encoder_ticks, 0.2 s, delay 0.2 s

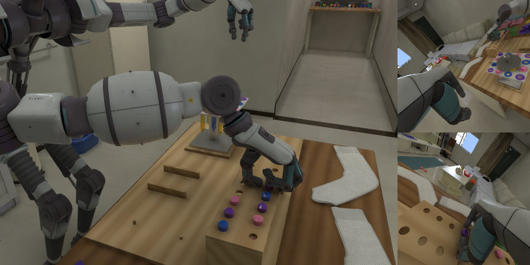R joints 104 31 -73 71 52 -62 38, 984 -159 126, 3 0 -100, 100 7 3, 17, tips 24 32 133, 25 85 135, 9 54 92. L joints 84 78 -32 105 90 -77 -2, 672 483 346, 1 0 -100, -91 42 -1, 17, tips 22 -32 153, 23 -85 155, 9 -54 93. Torso joints 410. Base. Camera 1095 -751 571, -39 80 -45, 90 44 -1
3227,2402,1219,2856,2634,1341,2482,17,24,32,133,25,85,135,9,54,92,2999,2938,1688,3244,3074,1174,2028,17,22,-32,153,23,-85,155,9,-54,93,410,0,0,2048

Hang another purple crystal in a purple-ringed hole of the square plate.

3227,2402,1219,2856,2634,1341,2482,8,24,37,133,27,76,135,9,54,93,2999,2938,1688,3244,3074,1174,2028,17,22,-32,153,23,-85,155,9,-54,93,410,0,0,2048
